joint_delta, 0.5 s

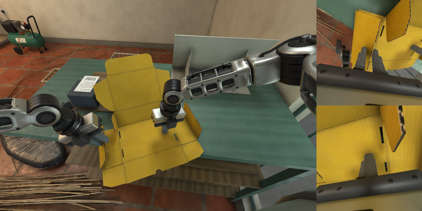R joints 83 32 -114 101 81 -59 66, 403 -104 836, 0 10 -100, 10 -99 -10, 0. L joints 86 50 -113 115 84 -49 70, 379 127 883, 4 -34 -94, 9 -93 35, 16. Torso joints 457. Base. Head -12 49. Camera 115 -16 1328, 65 -14 -75, -21 -98 0

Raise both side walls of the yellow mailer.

R490496496488498508494500 L449460487451479574496499 B500500500
